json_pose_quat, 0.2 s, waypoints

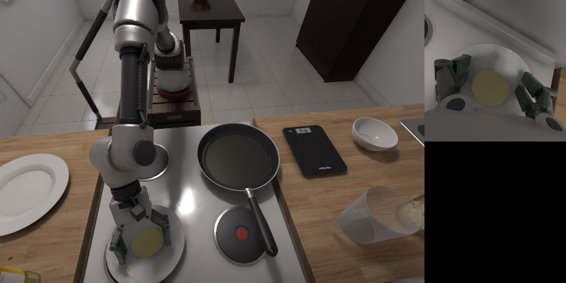R 184 -845 47, 15 -64 -75, -97 -24 0, 98. Camera 318 -975 609, 11 62 -78, 99 -14 3
{"arm": {"position": [0.184, -0.845, 0.047], "rotation": [0.217, 0.737, -0.577, 0.275], "gripper": 0.098}}

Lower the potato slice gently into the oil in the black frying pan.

{"arm": {"position": [0.184, -0.845, 0.041]}}
